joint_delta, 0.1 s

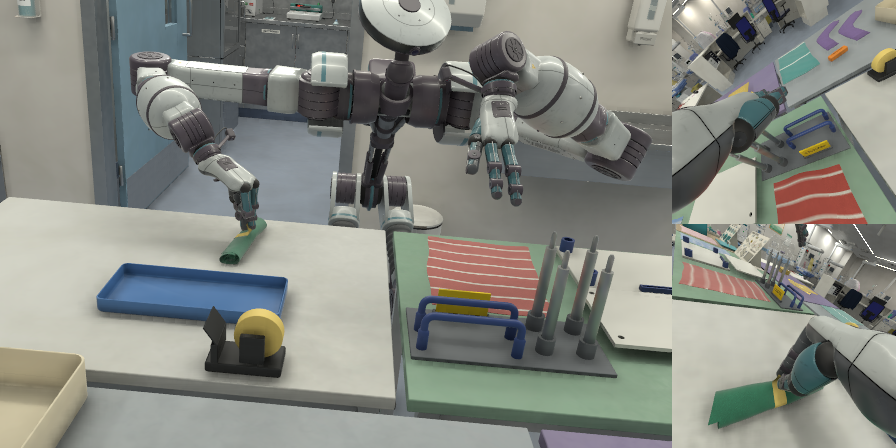R joints 117 102 -87 130 113 -40 -22, 524 -365 876, 5 25 -97, 75 63 20, 0, tips 17 46 154, 26 59 153, 9 56 79. L joints 123 37 -60 109 61 -103 61, 761 93 1079, 0 0 -100, -100 -2 0, 35, tips 72 -128 92, 38 -177 119, 6 -189 125. Torso joints 290. Base. Camera 1891 -270 1459, -92 7 -39, 4 100 8

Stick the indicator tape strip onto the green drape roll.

R486484515513429487558500t505515496i501493498m500500500 L500500500500500500500499t501500500i500500499m499500500 B500500500
